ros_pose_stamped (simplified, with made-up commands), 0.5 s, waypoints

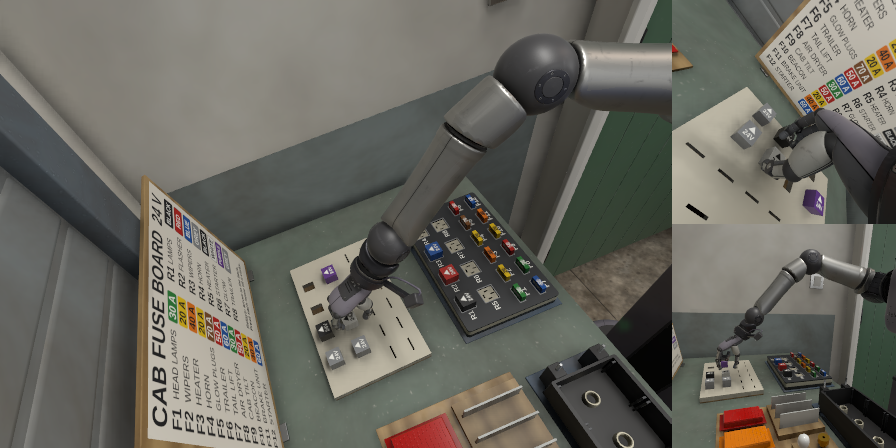R 633 -222 76, 0 0 -100, 100 2 0, 23, tips 12 15 104, 12 64 105, 5 36 62, -9 34 55. Base. Camera 643 93 737, -7 -64 -77, -92 33 -19
pose: {position: {x: 0.6329, y: -0.2222, z: 0.0756}, orientation: {x: -0.700, y: -0.714, z: -0.002, w: 0.001}}
gripper: {position: 0.0228}
thumb: {thumb_x: 0.0125, thumb_y: 0.0147, thumb_z: 0.1043}
index: {index_x: 0.0124, index_y: 0.0641, index_z: 0.1053}
middle: {middle_x: 0.0053, middle_y: 0.0362, middle_z: 0.0622}
ring: {ring_x: -0.0088, ring_y: 0.0343, ring_z: 0.0552}
base: {forward: 0.0000, left: 0.0000, turn_left: 0.000}

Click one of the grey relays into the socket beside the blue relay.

pose: {position: {x: 0.6902, y: -0.1885, z: 0.0718}, orientation: {x: -0.700, y: -0.715, z: -0.001, w: 0.001}}
gripper: {position: 0.0232}
thumb: {thumb_x: 0.0124, thumb_y: 0.0149, thumb_z: 0.1043}
middle: {middle_x: 0.0053, middle_y: 0.0363, middle_z: 0.0624}
ring: {ring_x: -0.0088, ring_y: 0.0343, ring_z: 0.0553}
base: {forward: 0.0001, left: 0.0000, turn_left: 0.000}
